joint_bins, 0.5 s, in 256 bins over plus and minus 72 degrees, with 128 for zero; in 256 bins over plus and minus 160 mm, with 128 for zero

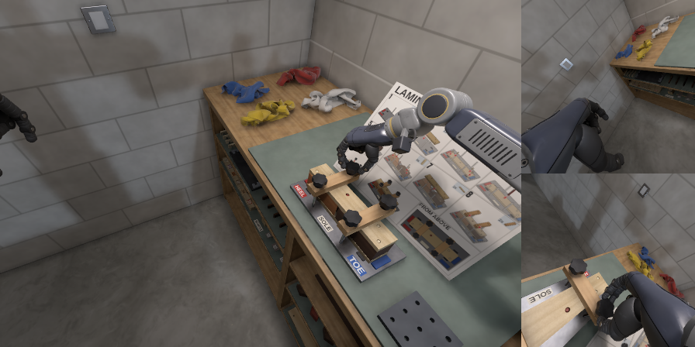R joints 54 86 -84 76 103 -63 -33, 574 -240 142, 0 0 -100, 64 77 0, 28, tips 15 23 124, 24 66 125, 6 66 125, -9 40 64, -21 39 58. L joints 89 97 -49 103 96 -92 18, 402 383 342, 0 0 -100, -100 0 0, 44, tips 15 -6 124, 15 -87 125, 6 -44 74, -10 -40 66, -21 -39 59. Torso joints 589. Base. Head 0 46. Camera 113 1 592, 69 0 -72, 0 -100 0

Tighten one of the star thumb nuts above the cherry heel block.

132 133 120 140 115 141 162 32 129 136 124 127 123 126 128 122 125 128 128 124 129 128 126 128 128 128 128 128 128 128 118 128 128 128 128 128 128 128 128 128 128 128 128 128 128 128 129 128 128 128 128 128
